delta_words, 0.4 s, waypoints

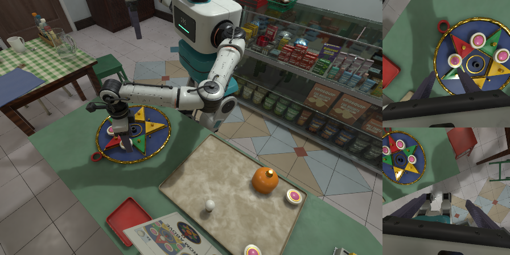R -261 410 947, 0 100 0, -34 0 94, 128. L -249 641 456, -3 100 -1, -21 0 98, 70. Base. Camera 731, 0 77 64, 100 -1 0

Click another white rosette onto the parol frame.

R right 0 tipaway 0 L right 112 up 6 near 96 tipnear 2 ccw 19 tipleft 5 B500500500
